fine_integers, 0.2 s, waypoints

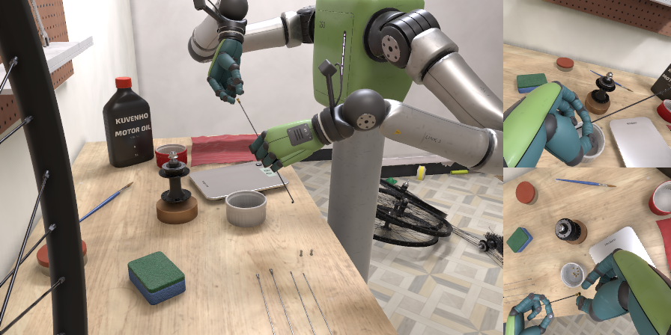R 439 148 251, -13 84 -53, 52 -39 -76, 4, tips 15 33 124, 16 61 126, 6 44 74, -10 40 66, -22 39 60. L 426 285 159, 11 -76 -64, -99 -14 -1, 0, tips 18 -39 106, 19 -51 108, 7 -44 68, -10 -42 60, -22 -40 54. Camera 743 1043 469, -33 -86 -38, -93 36 0
43914,14759,25114,-20280,-6487,-1835,378,1462,3347,12422,1557,6057,12588,636,4392,7439,-962,3989,6583,-2155,3885,5952,42559,28500,15931,18318,-16090,8673,0,1803,-3904,10607,1920,-5102,10790,660,-4387,6758,-1022,-4182,6018,-2185,-4040,5432

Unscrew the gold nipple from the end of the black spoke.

43952,14849,25309,-20578,-5484,-1269,412,1464,3327,12425,1508,6106,12598,632,4381,7366,-966,3982,6584,-2136,3881,5948,42544,28485,15928,18312,-16085,8678,0,1888,-4122,10494,1960,-4887,10669,655,-4395,6781,-1029,-4191,6028,-2146,-4037,5433
